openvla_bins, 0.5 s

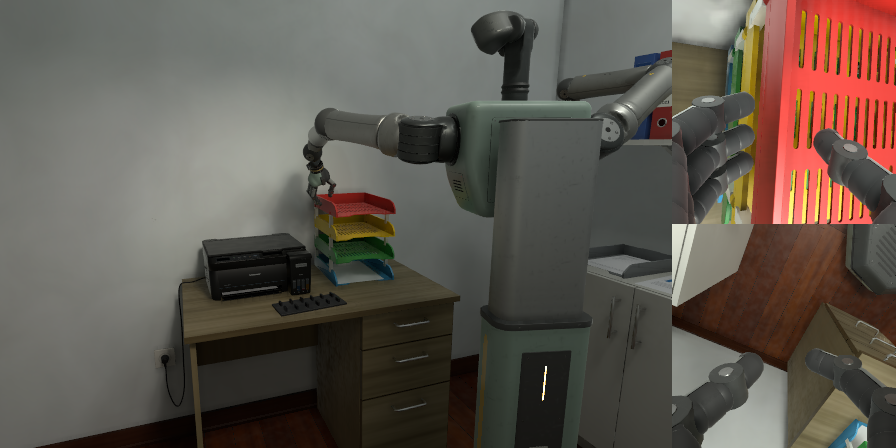R 826 -169 1538, 1 98 20, -64 16 -75, 28, tips 0 -23 144, 23 103 129, 0 22 147, -23 102 129. L -52 -116 1823, 17 71 68, 89 -41 21, 39, tips 0 30 145, 23 -28 147, 0 -28 146, -23 -28 147. Base. Camera 582, -1 -98 -19

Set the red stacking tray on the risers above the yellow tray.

128 128 128 128 128 128 57 128 128 128 128 128 128 128 128 128 128 128 128 130 111 60 127 128 127 80 128 128 128 128 128 128 128 128 128 128 128 128 128 128 128
